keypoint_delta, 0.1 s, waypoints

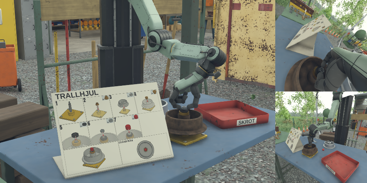R 198 488 1562, -4 100 0, -100 -4 -4, 12, tips 22 35 128, 23 79 131, 8 52 89, -13 48 79. Base. Camera 614, 0 25 97, 100 0 0

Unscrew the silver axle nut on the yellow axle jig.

R499501500493499499508500499t500504500i501493500m500500500r500500500 B501500500
